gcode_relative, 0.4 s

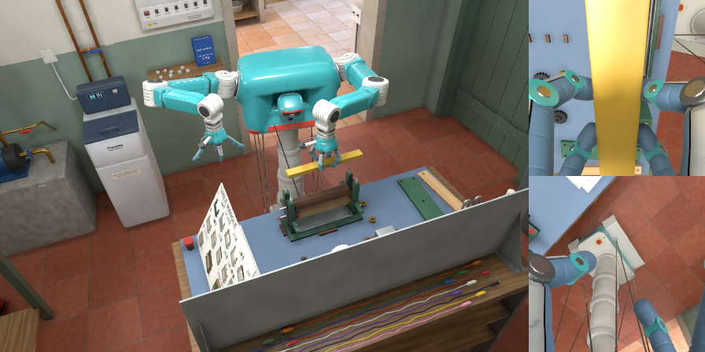R 403 -321 355, -1 -2 -100, -98 -21 1, 45, tips 0 -29 123, 93 0 112, 0 29 123, -93 0 111. L 528 53 347, 0 0 -100, -54 -84 0, 41, tips 0 27 121, 27 0 122, 0 -27 122, -28 0 122. Base. Camera 1586 -222 1292, -74 4 -67, 13 99 -8

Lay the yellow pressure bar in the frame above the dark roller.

T1 G91 G1 X-1.2 Y0.4 Z0.3 A-0.1 B0.1 C-0.5 S45.2
T2 G91 G1 X-0.3 Y-0.1 Z0.2 A0.0 B0.0 C0.0 S25.5
T2 M100 (index) 0.0 -1.0 0.0
T2 M100 (ring) 0.0 -1.0 0.0
M100 (base) -0.3 0.6 -0.6
